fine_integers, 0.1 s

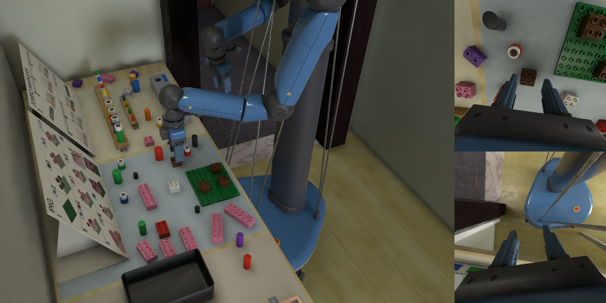R 75 -216 88, -19 -1 -98, -9 100 0, 46. L 398 -42 51, 0 0 -100, 28 96 0, 45. Base. Camera 958 942 1056, -46 -59 -67, -79 61 0
7505,-21640,8804,1277,-29462,100,4623,39821,-4222,5086,4429,31097,60,4513,0,0,0

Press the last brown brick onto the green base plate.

7500,-21611,8792,1275,-29460,94,4623,40097,-4690,4831,4425,31056,-12,4513,18,-11,-3
